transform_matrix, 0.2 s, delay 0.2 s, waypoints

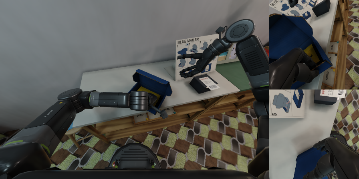R 510 -260 1056, 25 86 -45, -12 -43 -90, 89, tips 15 -6 125, 21 98 127, 4 99 125, -12 99 121, -28 98 106. L 353 -92 869, -1 0 -100, -81 59 1, 0, tips 14 -38 124, 18 -51 126, 4 -52 124, -13 -51 122, -28 -50 109. Base. Head 0 48. Camera 98 -2 1358, 63 0 -78, 0 -100 0
right matrix: 0.960 -0.120 0.252 0.510 -0.279 -0.429 0.859 -0.260 0.005 -0.895 -0.446 1.056; gripper: 0.089; thumb: 0.015 -0.006 0.125; index: 0.021 0.098 0.127; middle: 0.004 0.099 0.125; ring: -0.012 0.099 0.121; little: -0.028 0.098 0.106
left matrix: -0.586 -0.810 -0.011 0.353 -0.810 0.586 0.002 -0.092 0.004 0.010 -1.000 0.869; gripper: 0.000; thumb: 0.014 -0.038 0.124; index: 0.018 -0.051 0.126; middle: 0.004 -0.052 0.124; ring: -0.013 -0.051 0.122; little: -0.028 -0.050 0.109
base: 0.000 0.000 0.000
head: -0.002 0.836

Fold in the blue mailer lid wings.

right matrix: 0.963 -0.109 0.245 0.510 -0.268 -0.435 0.860 -0.259 0.013 -0.894 -0.448 1.056; gripper: 0.090; thumb: 0.016 -0.005 0.125; index: 0.021 0.102 0.125; ring: -0.013 0.100 0.122; little: -0.028 0.099 0.105
left matrix: -0.407 -0.913 -0.014 0.375 -0.913 0.407 0.001 -0.113 0.005 0.013 -1.000 0.869; thumb: 0.017 -0.059 0.115; index: 0.019 -0.038 0.120; middle: 0.005 -0.050 0.123; ring: -0.012 -0.049 0.120; little: -0.027 -0.049 0.109
head: -0.001 0.837
